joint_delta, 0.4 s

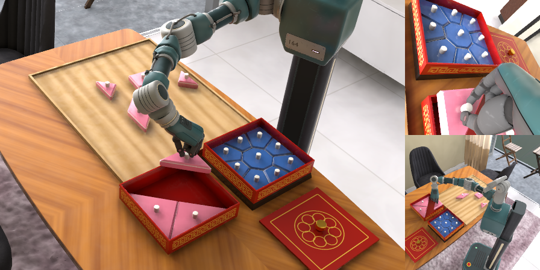R joints 78 23 -71 50 110 -97 -93, 609 -82 853, -1 1 -100, -51 86 1, 4, tips 16 33 124, 16 58 124, 7 45 62, -10 43 56, -22 42 51. Torso joints 591. Base. Camera 1622 486 1909, -68 -35 -65, -53 84 9

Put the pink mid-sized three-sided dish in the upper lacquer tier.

R499492498486495498485497t501506498i501493498m500499501r500500500l501499501 B500500500
